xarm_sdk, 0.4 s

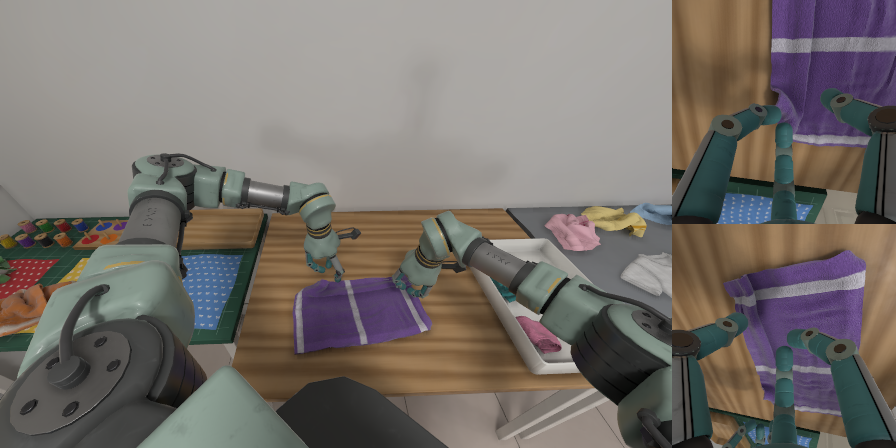R 546 155 883, 13 19 -97, -98 -10 -15, 31, tips 0 -46 147, 10 6 147, -10 6 147. L 459 366 888, 10 -3 -99, -22 -98 1, 31, tips 0 47 147, 10 -6 147, -10 -6 146. Base. Head 37 39. Camera 95 55 1442, 62 47 -63, 61 -80 0
right.set_servo_cartesian([545.6, 155.0, 882.8, -171.2, 9.8, -82.9])
right.set_gripper_position(183)
right.move_thumb(0.0, -46.4, 146.9)
right.move_index(10.4, 6.0, 146.8)
right.move_middle(-9.8, 6.1, 146.7)
left.set_servo_cartesian([458.6, 366.3, 887.7, 179.4, -6.2, -12.8])
left.set_gripper_position(187)
left.move_thumb(0.0, 47.1, 146.8)
left.move_index(10.2, -5.9, 146.6)
left.move_middle(-10.3, -6.1, 146.3)
base.move(0.0, 0.0, 0.0)
head.move(37.3, 39.1)

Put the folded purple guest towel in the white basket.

right.set_servo_cartesian([520.3, 151.0, 884.9, -176.0, 9.6, -98.3])
right.set_gripper_position(185)
right.move_thumb(0.0, -46.0, 147.0)
right.move_index(10.4, 6.2, 146.8)
right.move_middle(-10.0, 5.4, 147.3)
left.set_servo_cartesian([477.8, 350.7, 889.2, 177.6, -4.4, 4.2])
left.set_gripper_position(189)
left.move_thumb(0.0, 46.6, 146.0)
left.move_index(9.9, -5.5, 146.0)
left.move_middle(-10.5, -6.1, 146.3)
head.move(37.2, 39.1)
